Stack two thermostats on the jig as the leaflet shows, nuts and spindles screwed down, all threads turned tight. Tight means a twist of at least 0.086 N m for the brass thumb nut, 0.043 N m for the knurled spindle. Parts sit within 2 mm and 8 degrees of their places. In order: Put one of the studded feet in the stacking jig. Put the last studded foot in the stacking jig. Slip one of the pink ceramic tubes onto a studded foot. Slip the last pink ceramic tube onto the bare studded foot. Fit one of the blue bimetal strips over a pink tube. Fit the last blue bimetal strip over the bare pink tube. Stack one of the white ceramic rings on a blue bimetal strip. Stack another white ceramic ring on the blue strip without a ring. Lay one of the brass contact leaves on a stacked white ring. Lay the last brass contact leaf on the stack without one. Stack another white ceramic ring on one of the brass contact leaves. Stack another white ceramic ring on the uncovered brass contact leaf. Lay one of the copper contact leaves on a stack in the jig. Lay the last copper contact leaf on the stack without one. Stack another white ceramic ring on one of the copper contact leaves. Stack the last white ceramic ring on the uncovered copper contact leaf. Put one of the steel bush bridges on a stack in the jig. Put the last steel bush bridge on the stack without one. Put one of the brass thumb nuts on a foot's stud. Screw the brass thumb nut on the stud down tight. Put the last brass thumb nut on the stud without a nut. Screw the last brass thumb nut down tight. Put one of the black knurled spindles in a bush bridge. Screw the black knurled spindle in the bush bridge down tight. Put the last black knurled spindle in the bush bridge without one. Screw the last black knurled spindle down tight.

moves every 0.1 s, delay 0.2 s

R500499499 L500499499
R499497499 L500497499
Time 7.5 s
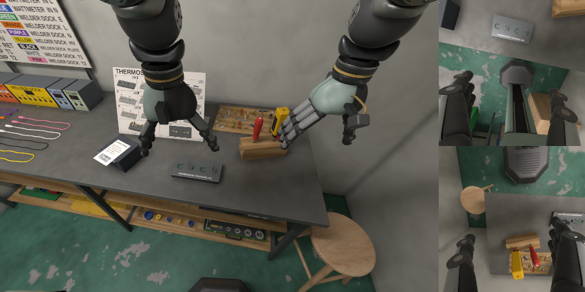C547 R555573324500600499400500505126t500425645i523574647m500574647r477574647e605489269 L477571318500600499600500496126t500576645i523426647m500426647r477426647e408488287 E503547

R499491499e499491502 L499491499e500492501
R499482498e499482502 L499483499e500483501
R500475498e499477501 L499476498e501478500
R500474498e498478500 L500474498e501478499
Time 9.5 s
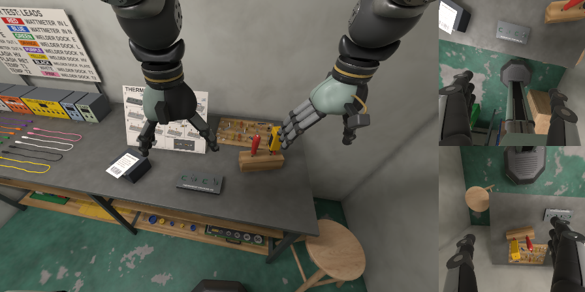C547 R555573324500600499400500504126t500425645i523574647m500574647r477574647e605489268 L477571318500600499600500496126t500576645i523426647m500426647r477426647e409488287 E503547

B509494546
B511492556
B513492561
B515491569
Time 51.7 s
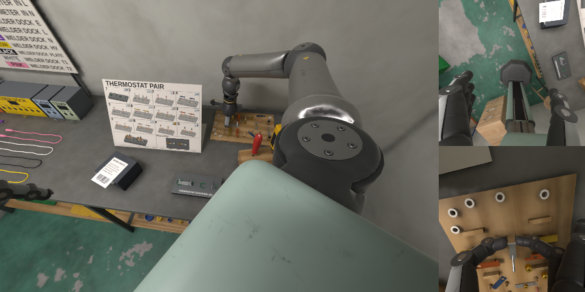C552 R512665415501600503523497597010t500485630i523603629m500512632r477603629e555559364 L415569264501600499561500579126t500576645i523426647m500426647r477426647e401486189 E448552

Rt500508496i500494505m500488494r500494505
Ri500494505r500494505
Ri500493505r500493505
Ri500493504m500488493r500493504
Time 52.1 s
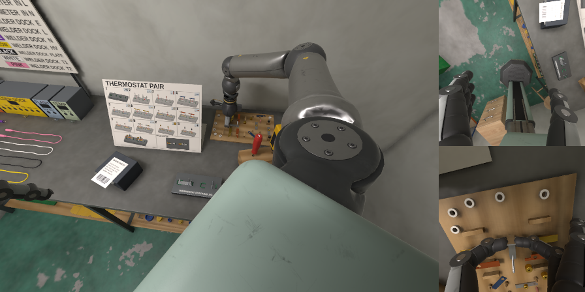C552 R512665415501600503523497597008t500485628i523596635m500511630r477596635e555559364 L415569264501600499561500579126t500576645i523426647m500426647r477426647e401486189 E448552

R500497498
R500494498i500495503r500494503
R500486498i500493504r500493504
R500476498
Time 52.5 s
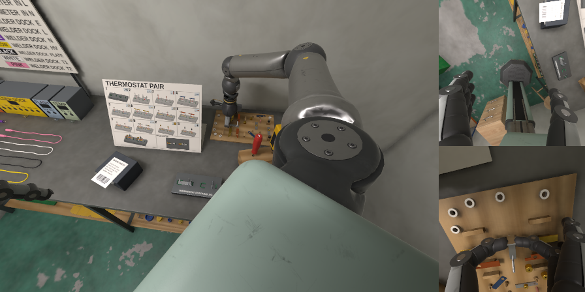C552 R512664415501600503523497597008t500486628i523588640m500511630r477587640e555559364 L415569264501600499561500579126t500576645i523426647m500426647r477426647e401486189 E448552

R502467490r500494503
R504462477
R506467462i500498501
R506481446500500499500
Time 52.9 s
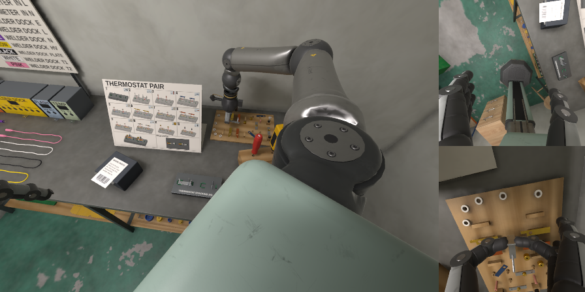C552 R512656414501600503523497597008t500486628i523581644m500511630r477580644e560556363 L415569264501600499561500579126t500576645i523426647m500426647r477426647e401486189 E448552

R505493437500498499500
R502499437500493500500
R499500446499481500500
R497500459499466500500
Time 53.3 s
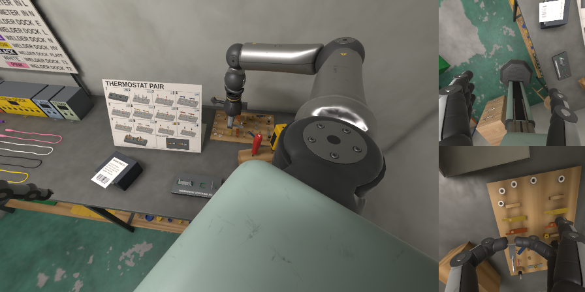C552 R514646393501600504521495598008t500486628i523580645m500511630r477578645e574553357 L415569264501600499561500579126t500576645i523426647m500426647r477426647e401486190 E448552

R496500466499456500500
R496500469499453500500
R496499469499453500500
R495499468499452500500
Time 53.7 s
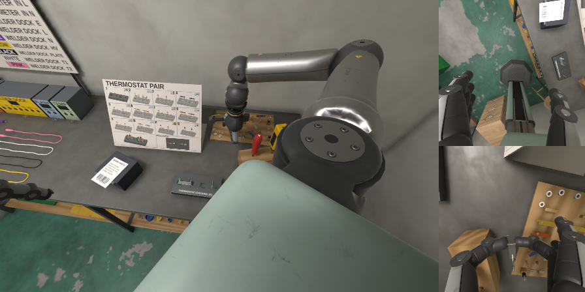C552 R513647374499600504476496597008t500486628i523580645m500511630r477578645e580553353 L415569264501600499561500579126t500576645i523426647m500426647r477426647e401486190 E448552

R494499468500453500500
R492500469500452500500
R491499470499453500500
R491499469499453499500
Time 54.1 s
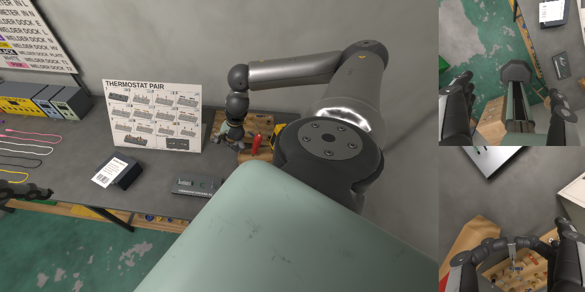C552 R511647360497600502418496557008t500486628i523580645m500511630r477578645e582552352 L415569264501600499561500579126t500576645i523426647m500426647r477426647e401486190 E448552

R490500470499452499500
R489500470499453500500
R489499470499453500500e480501512 Le500500501
R488499470500452500500
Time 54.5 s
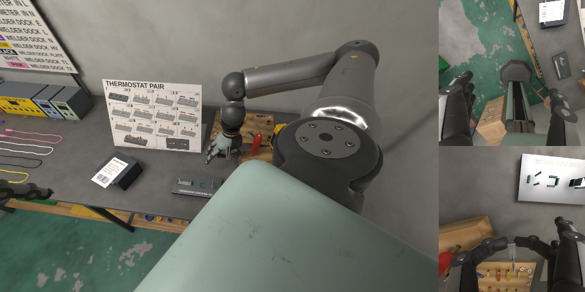C552 R507647348497600498401497489008t500486628i523580645m500511630r477578645e578554355 L415569264501600499561500579126t500576645i523426647m500426647r477426647e401486190 E448552

R487499472500453500500
R487500472499455499500
R487499475499460499500
R489500478500466499500e468501512
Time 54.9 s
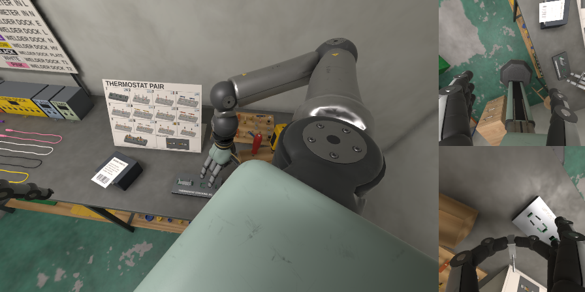C552 R502647335499600495432496426008t500486628i523580645m500511630r477578645e568554360 L415569264501600499561500579126t500576645i523426647m500426647r477426647e401486190 E448552

R491504483500473500500e472497509
R494509489500483500500e479498506
R497510493500490500500
R499506497
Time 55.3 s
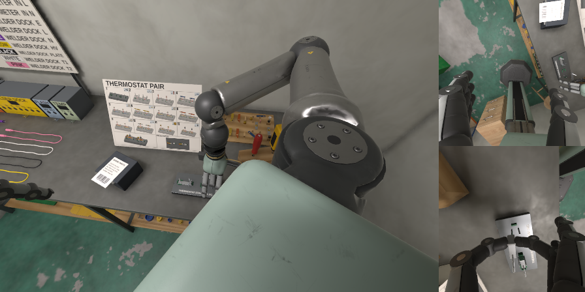C552 R497648327502600495478496403008t500486628i523580645m500511630r477578645e555555365 L415569264501600499561500579126t500576645i523426647m500426647r477426647e402486190 E448552

hold
hold
hold
hold
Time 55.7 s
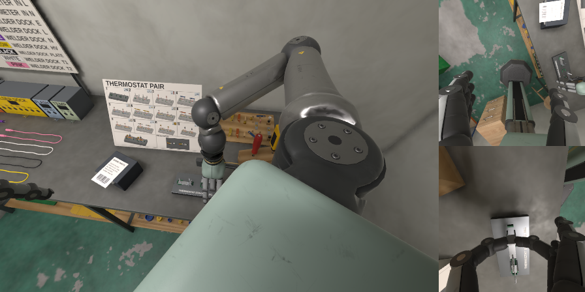C552 R496651325503600495487496401008t500486628i523580645m500511630r477578645e551556366 L415569264501600499561500579126t500576645i523426647m500426647r477426647e401486190 E448552

hold
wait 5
R500500499501500501500
hold
R501500498500500502500
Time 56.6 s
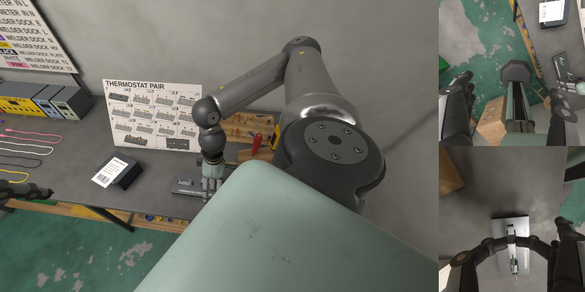C552 R496651325503600495487496401008t500486628i523580645m500511630r477578645e551555366 L415569264501600499561500579126t500576645i523426647m500426647r477426647e401486190 E448552

R500501498500500502500
hold
R500500499500500501500
R500500499500500502500
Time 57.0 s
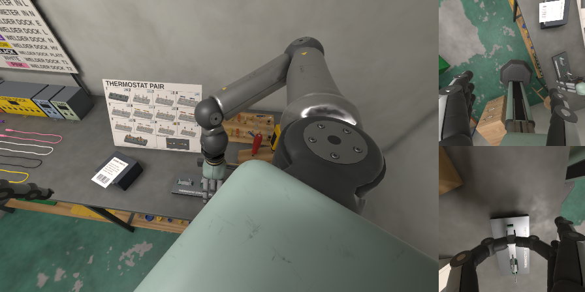C552 R496651325500600496487496401008t500486628i523580645m500511630r477578645e553556365 L415569264501600499561500579126t500576645i523426647m500426647r477426647e401486190 E448552

R500502499
R501504499
R500505499
R500505499
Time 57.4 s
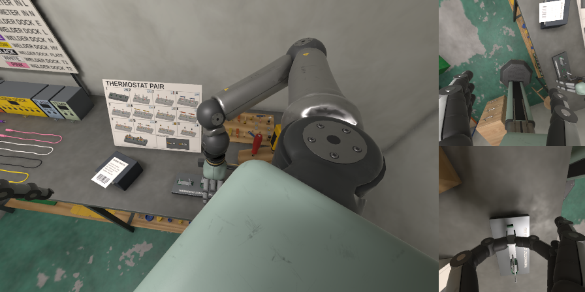C552 R496652325499600496487495401008t500486628i523580645m500511630r477578645e554556365 L415569264501600499561500579126t500576645i523426647m500426647r477426647e401486190 E448552

R500504499
R500504499
R500505498
R501505498
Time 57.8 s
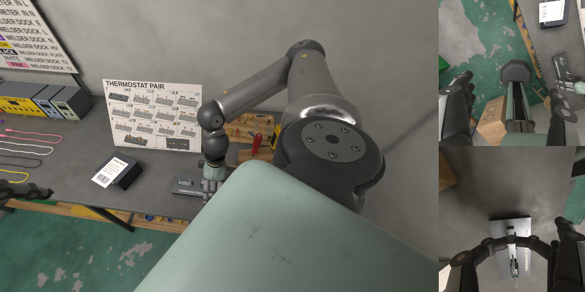C552 R496655325499600495487495401008t500486628i523580645m500511630r477578645e554557365 L415569264501600499561500579126t500576645i523426647m500426647r477426647e401486190 E448552

R501505499
R501505499
R500505499
R500505499
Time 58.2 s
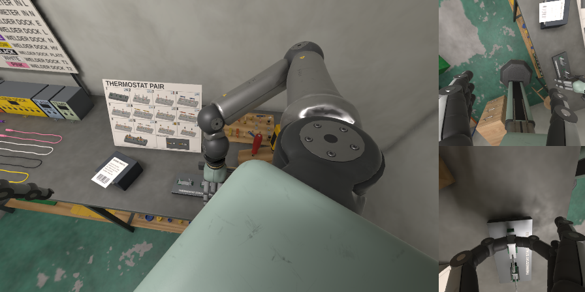C552 R496657325499600495487495401008t500486628i523580645m500511630r477578645e554558365 L415569264501600499561500579126t500576645i523426647m500426647r477426647e401486190 E448552

R500503499
R500502499
R500502499
R500499499
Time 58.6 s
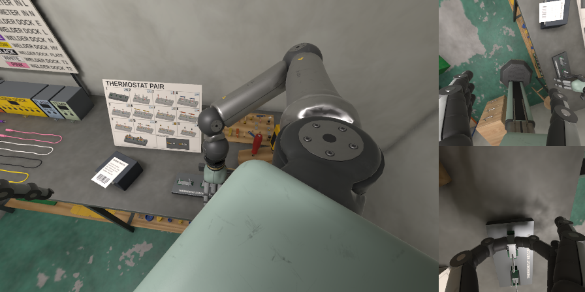C552 R496659325498600496487495401008t500486628i523580645m500511630r477578645e553559365 L415569264501600499561500579126t500576645i523426647m500426647r477426647e401486190 E448552

hold
hold
hold
hold
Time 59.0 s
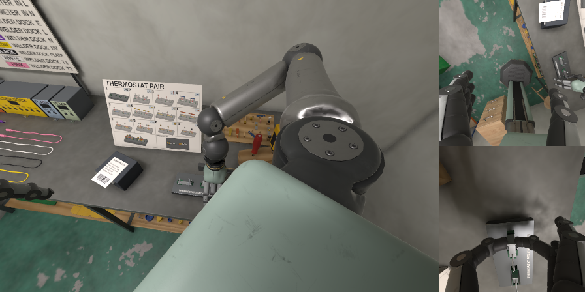C552 R496659325498600495487495401008t500486628i523580645m500511630r477578645e553559365 L415569264501600499561500579126t500576645i523426647m500426647r477426647e401486190 E448552

hold
hold
hold
R501499498
hold
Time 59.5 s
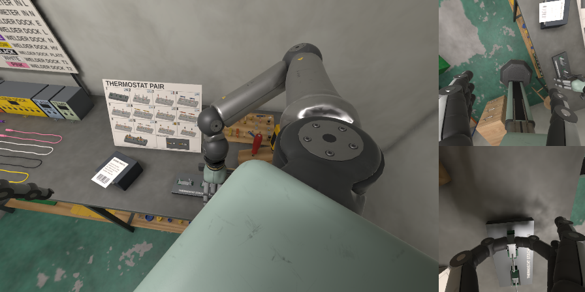C552 R496659325498600496487495401008t500486628i523580645m500511630r477578645e553559365 L415569264501600499561500579126t500576645i523426647m500426647r477426647e401486190 E448552

hold
hold
R500498499
R500497499
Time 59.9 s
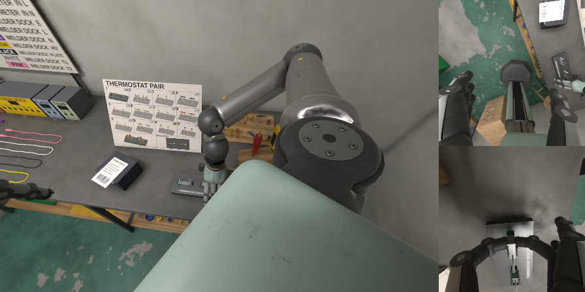C552 R496659325498600496487495401008t500486628i523580645m500511630r477578645e553559365 L415569264501600499561500579126t500576645i523426647m500426647r477426647e401486190 E448552

R500497499
R499498499501500499500
R499500499
R499503499500500499500
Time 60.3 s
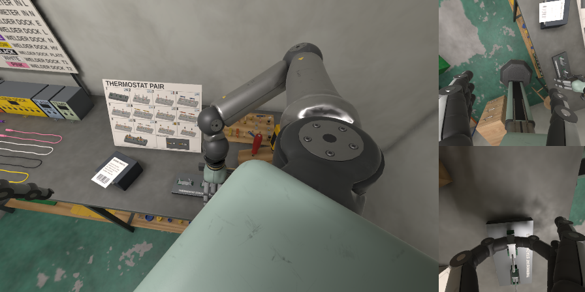C552 R496659325499600496487496401008t500486628i523580645m500511630r477578645e553559365 L415569264501600499561500579126t500576645i523426647m500426647r477426647e401486190 E448552

R500504498
R500502498
R501501499
R501501499
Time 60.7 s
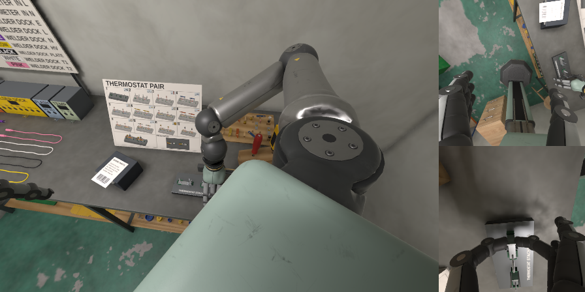C552 R496660325500600496487496401008t500486628i523580645m500511630r477578645e551560365 L415569264501600499561500579126t500576645i523426647m500426647r477426647e401486190 E448552

hold
R500501499
R500501499
R500501499
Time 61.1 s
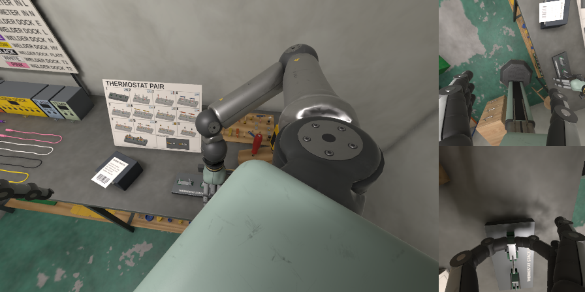C552 R496661325500600496487496401008t500486628i523580645m500511630r477578645e551560365 L415569264501600499561500579126t500576645i523426647m500426647r477426647e401486190 E448552

R500501499
R500501499
R500501499
R500501499
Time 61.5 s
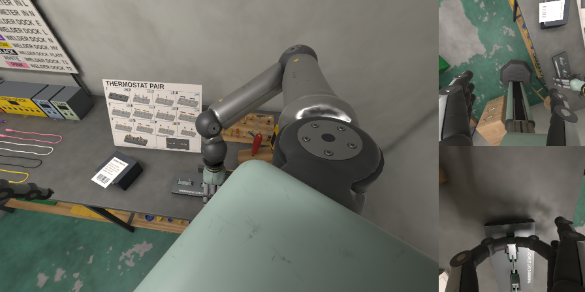C552 R496662325500600496487496401008t500486628i523580645m500511630r477578645e551560365 L415569264501600499561500579126t500576645i523426647m500426647r477426647e401486190 E448552

R501501499
hold
R500499499
hold
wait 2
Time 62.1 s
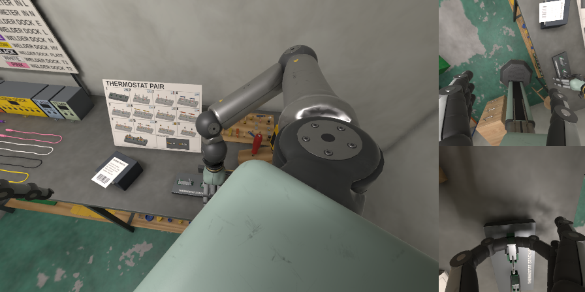C552 R496662325500600496487496401008t500486628i523580645m500511630r477578645e551561365 L415569264501600499561500579126t500576645i523426647m500426647r477426647e401486190 E448552

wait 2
Rt500504498m500493497
Rt500501500m500499500
Rt500499500m500501500
Rt500499500
R501500498t500499500
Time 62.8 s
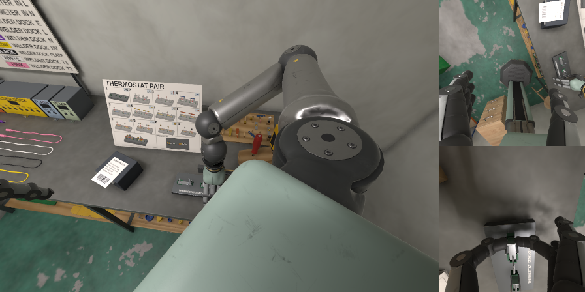C552 R496662325500600496487496401009t500485628i523580645m500512631r477578645e551561365 L415569264501600499561500579126t500576645i523426647m500426647r477426647e401486190 E448552

Rt500498500m500501500
Rt500497500m500502500
R500499499
hold
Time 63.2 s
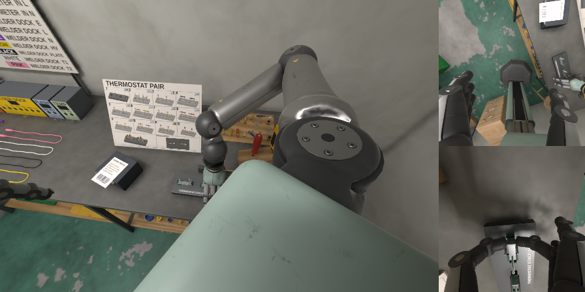C552 R496662325500600496487496401013t500483628i523580645m500513631r477578645e551561365 L415569264501600499561500579126t500576645i523426647m500426647r477426647e401486190 E448552

Rt500501500i500511494m500502500r500512494
Rt500501500i500516490r500516491
Ri500517489r500517489
R500497499i500511492r500513490
R500495499t500500501i500508494r500509493
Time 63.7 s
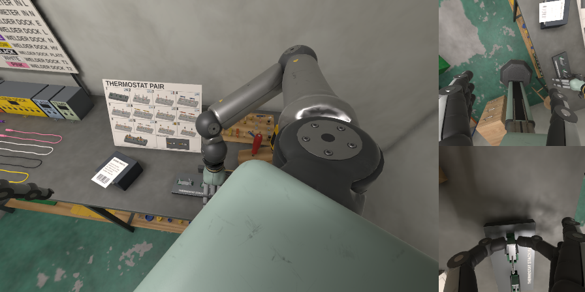C552 R496662325500600496487496401016t500482628i523591638m500516631r477591639e551561365 L415569264501600499561500579126t500576645i523426647m500426647r477426647e401486190 E448552

R501488499i500504496
R501478499r500503498
R498475508i500502498
R494481527
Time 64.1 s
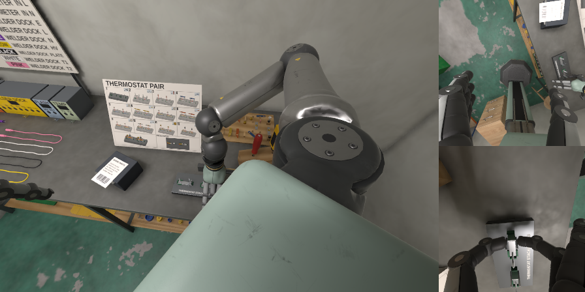C552 R496658325500600496487496401016t500482629i523601631m500516631r477602630e552560365 L415569264501600499561500579126t500576645i523426647m500426647r477426647e401486190 E448552

R493489544r500502498
R493495555
R496498560
R500498561
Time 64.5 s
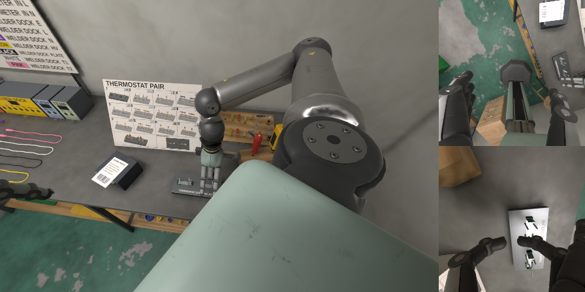C552 R493651339500600496487496401016t500482629i523602629m500516631r477601631e557556364 L415569264501600499561500579126t500576645i523426647m500426647r477426647e401486190 E448552

R505499560501497500500
R511499559501493500500
R517499558501488500500e504495499
R523498556501482500500
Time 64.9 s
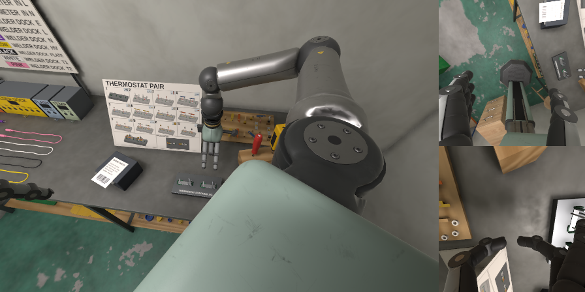C552 R494651366500600495490495401016t500482629i523602629m500516631r477601631e561554363 L415569264501600499561500579126t500576645i523426647m500426647r477426647e401486190 E448552

R530498554501478500500
R537499549501478499500
R543499545501478500500
R547499540501477500500
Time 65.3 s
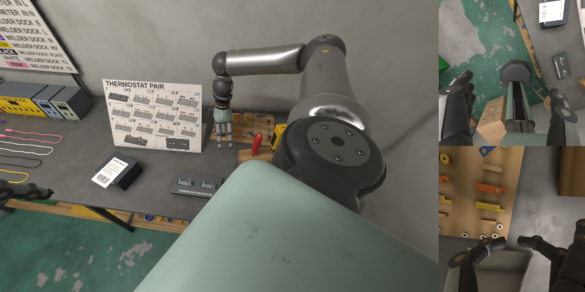C552 R505651391501600495517495402016t500482629i523602629m500516631r477601631e563553362 L415569264501600499561500579126t500576645i523426647m500426647r477426647e401486190 E448552

R550499534502477500500
R552498529502478500500
R555498525501478500500
R555499521501479499500
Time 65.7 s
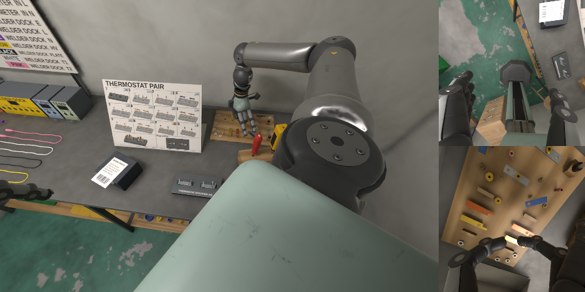C552 R525651408502600496548496413016t500482629i523602629m500516631r477601631e568553359 L415569264501600499561500579126t500576645i523426647m500426647r477426647e401486189 E448552

R549505516501482499500
R540512511501485500500
R528517506500489500500
R513518502500495500500
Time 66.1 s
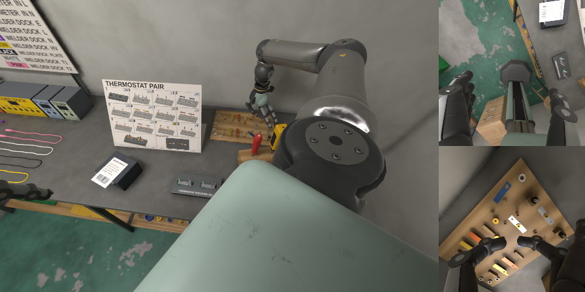C552 R548653417502600497572496430016t500482629i523602629m500516631r477601631e573554357 L415569264501600499561500579126t500576645i523426647m500426647r477426647e401486189 E448552

R504514500501498499500
R502507499
hold
R500499498
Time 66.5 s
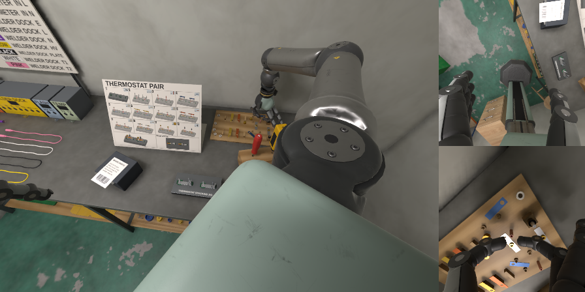C552 R553660418503600498577496436016t500482629i523602629m500516631r477601631e573555357 L415569264501600499561500579126t500576645i523426647m500426647r477426647e401486189 E448552

hold
hold
R500499499
hold
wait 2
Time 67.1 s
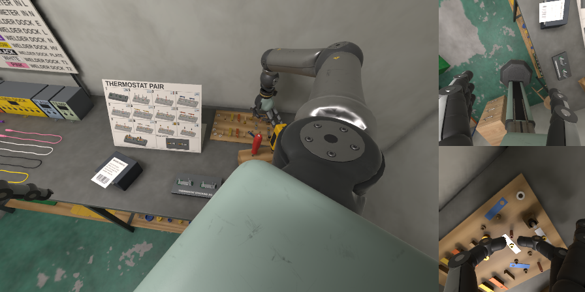C552 R553661419503600498577496436016t500482629i523602629m500516631r477601631e573556357 L415569264501600499561500579126t500576645i523426647m500426647r477426647e401486189 E448552

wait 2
R500500498500500501500
R501502498
R501502498
R500501498
R499502498
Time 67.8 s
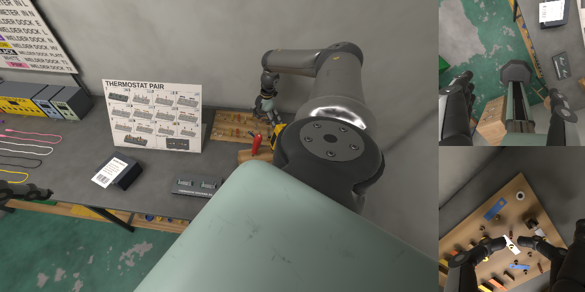C552 R554662418503600498577497436016t500482629i523602629m500516631r477601631e573556357 L415569264501600499561500579126t500576645i523426647m500426647r477426647e401486189 E448552

R500504499
R500505499
R500506498
R500504498
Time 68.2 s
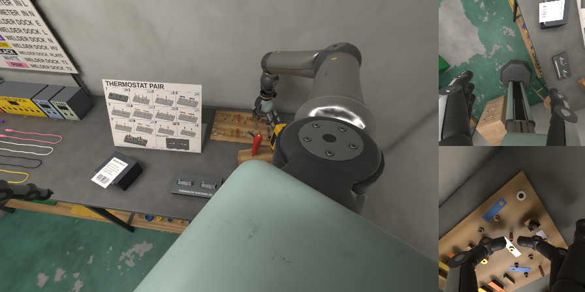C552 R553663418502600498577497436016t500482629i523602629m500516631r477601631e572556358 L415569264501600499561500579126t500576645i523426647m500426647r477426647e401486189 E448552

R501501499
R501500499
hold
hold
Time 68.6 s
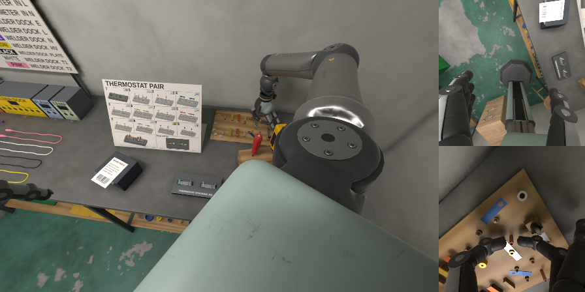C552 R553665418502600498577497436016t500482629i523602629m500516631r477601631e571557358 L415569264501600499561500579126t500576645i523426647m500426647r477426647e401486189 E448552

hold
Rt500504500m500496500r500502498
Rt500505500m500495500
Rt500505500m500495500
Rt500504500m500495500r500502498
Rt500504500m500495500
